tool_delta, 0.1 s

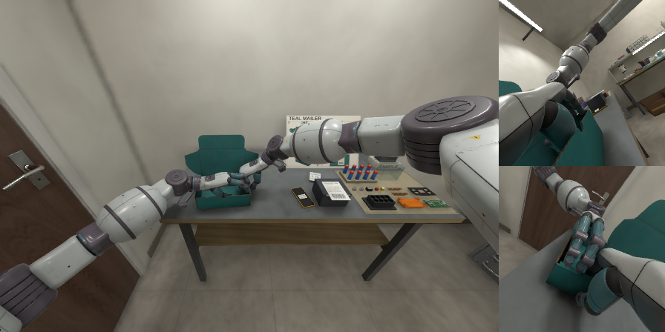R -7 534 589, -9 100 1, -100 -9 -1, 4, tips 21 47 151, 28 70 153, 6 74 153. L -44 502 524, 69 72 13, -71 70 -12, 52, tips 22 -31 152, 29 -101 155, 6 -106 154. Base. Head 0 34. Camera 560, 0 56 83, 100 0 0

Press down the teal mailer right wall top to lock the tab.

R499502502500500500496t500513495i501489496m501495498 L500510513495501499455t502474493i500525496m501515498 B500500500 E499500
